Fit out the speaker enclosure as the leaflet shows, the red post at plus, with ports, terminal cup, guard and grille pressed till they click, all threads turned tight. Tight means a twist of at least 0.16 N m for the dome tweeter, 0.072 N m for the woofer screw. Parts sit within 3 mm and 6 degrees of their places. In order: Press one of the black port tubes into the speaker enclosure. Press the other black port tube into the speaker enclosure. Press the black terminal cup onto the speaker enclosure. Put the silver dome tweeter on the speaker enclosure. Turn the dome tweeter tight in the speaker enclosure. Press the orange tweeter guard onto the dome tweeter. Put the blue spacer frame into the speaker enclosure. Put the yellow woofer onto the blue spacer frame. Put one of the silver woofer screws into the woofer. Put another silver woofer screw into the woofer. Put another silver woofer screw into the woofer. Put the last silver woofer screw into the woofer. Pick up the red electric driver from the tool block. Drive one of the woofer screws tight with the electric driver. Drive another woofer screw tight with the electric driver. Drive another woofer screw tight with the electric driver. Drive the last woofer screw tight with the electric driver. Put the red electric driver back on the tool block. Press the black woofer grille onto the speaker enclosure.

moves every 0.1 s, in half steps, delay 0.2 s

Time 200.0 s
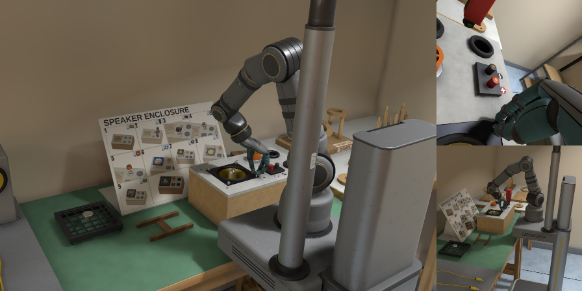C522 R535646557499600502598501483002t513531605i520545606m506547606e539550504

R502508504
R502506504
hold
hold
hold
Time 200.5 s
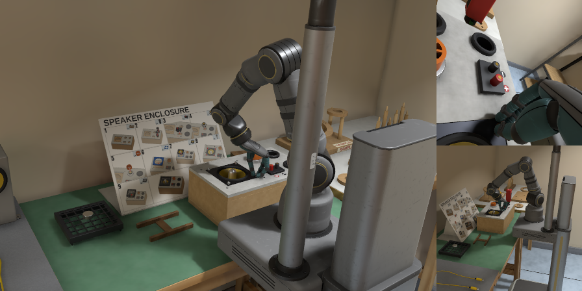C522 R535647557499600502598501483001t512531605i520545606m506546605e538551505

R500502503t501502499i500499500
R500500503t500501500i501500500m500500501
Rt500499500i500501500m500501500
Rt500498500i500502500m500502500
Rt500498500i500503500m500503500
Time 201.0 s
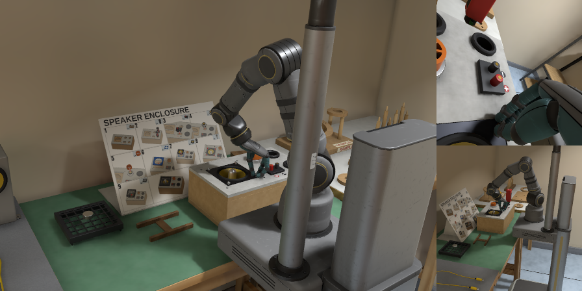C522 R535647557499600502598501483003t512530605i521545606m506546606e538551505

Rt500497500i500504500m500504500
Rt500493500i501511500m500510500
Rt500494499i500513499m500510500
Ri500512499m500506500
Ri499505499
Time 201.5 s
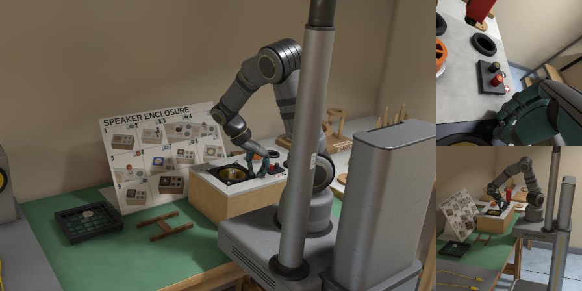C522 R535647557499600502598501483015t512525605i521551606m506554605e538551505

Ri499499500
Ri500496501
R502484501
R500454500
R500428500t500493500i500506500m500507500
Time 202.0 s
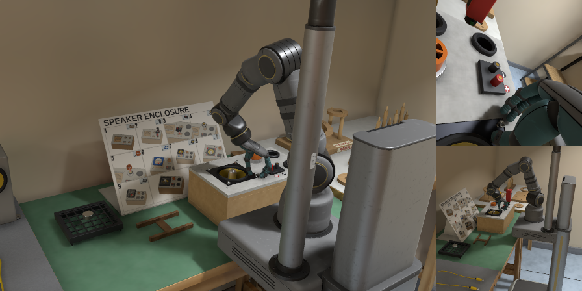C522 R535647557499600502598501483022t512523604i520557605m506557605e538551505

R500418500t500488500i500512500m500513500
R502432501t500484500i500517500m500517500
R502458501t500485500i500515500m500514500
Rm500508500
hold
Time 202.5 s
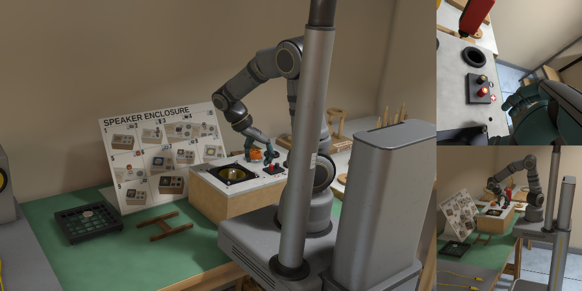C522 R535634557499600502598502483053t512507605i520572606m506574605e550548504

R502498501501500498500
R502500501
hold
hold
B499501500
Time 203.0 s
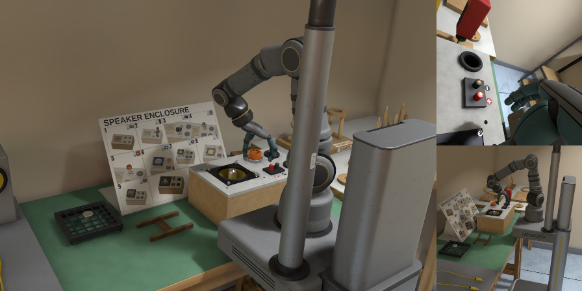C522 R536633557499600503598501483062t512502604i520576606m506577605e551548504

B493505500
B483514500
R500498497 B471525501
B462533501
B456538501
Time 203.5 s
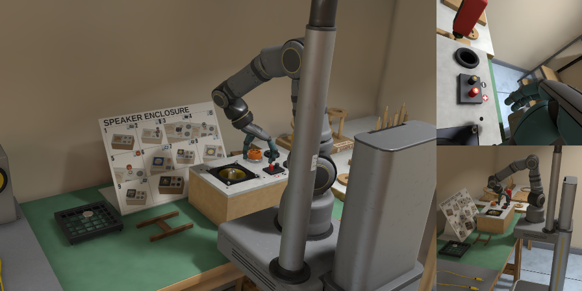C522 R534633547499600502598501483062t512502604i520576606m506577605e550548496

B455538501
B458536501
B465530501
B475521500
B488510500
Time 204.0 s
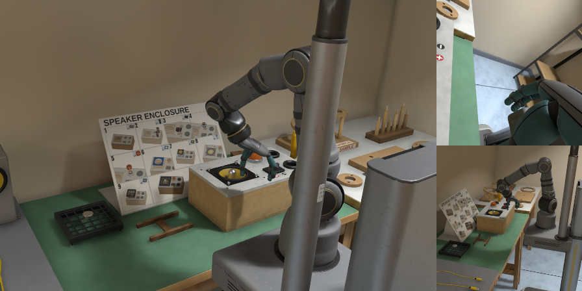C522 R531633520499600503599501483062t512502604i520576606m506577605e547548468

hold
hold
hold
hold
hold
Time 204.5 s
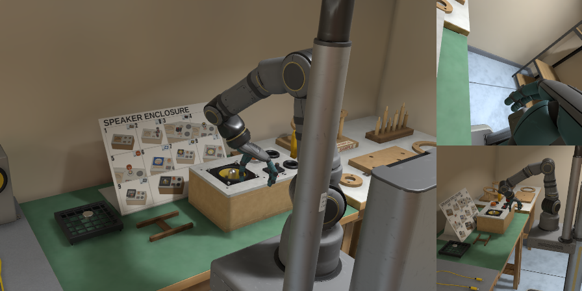C522 R531633517499600503599501483062t512502604i520576606m506577605e546548464

hold
R499494534498494499500
R499486568496488499500
R498480605496482499500
R501476626496476499500
R509474638497472500500
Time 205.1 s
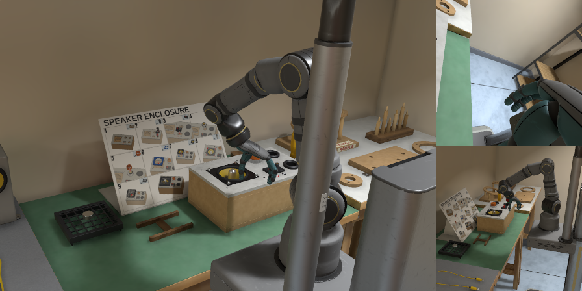C522 R531632523500600501599500487062t512502604i520576606m506577605e539549465

R518472641500470500500
R529472640500470500500
R539472638502470501500
R551472633502468501500
R564472628502468501500
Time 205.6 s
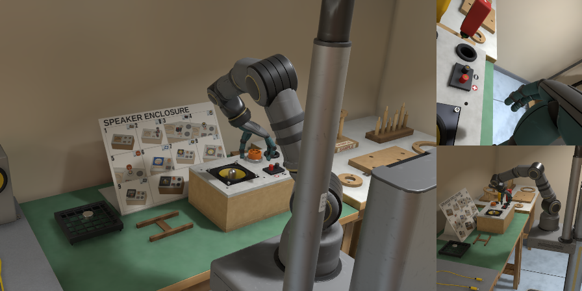C522 R535626553500600499600500507062t512502604i520576606m506577605e527557476

R576472620503468500500
R587472613503468500500
R597470604503468500500
R607470596502468501500
R613472586502468501500
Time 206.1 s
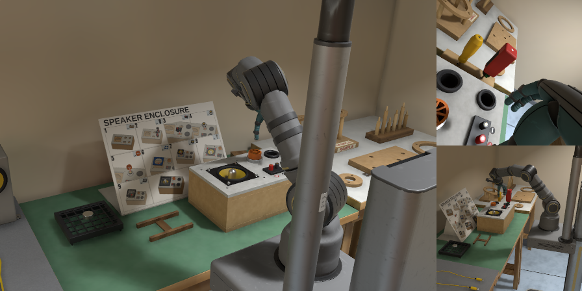C522 R548621575500600499596500527062t512502604i520576606m506577605e530562489

R620474579503470500500
R625480570503470500500
R626488560503472500500
R611506547503478500500
R587520534502482501500
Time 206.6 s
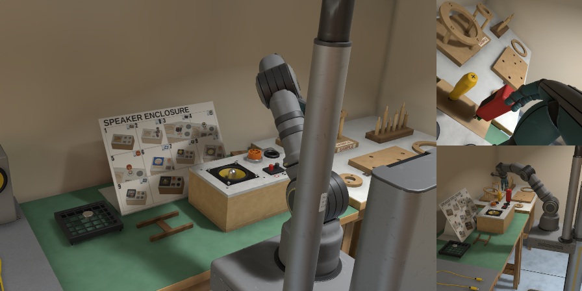C522 R571616591500600499588500547062t512502604i520576606m506577605e541565500

R554522521
hold
hold
R500500500501500498500
hold
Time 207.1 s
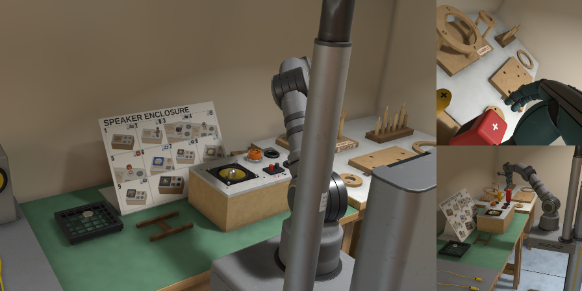C522 R585619597499600500583501555062t512502604i520576606m506577605e547567504

hold
hold
R502520501500498500500
R504542501500496500500
R504560501
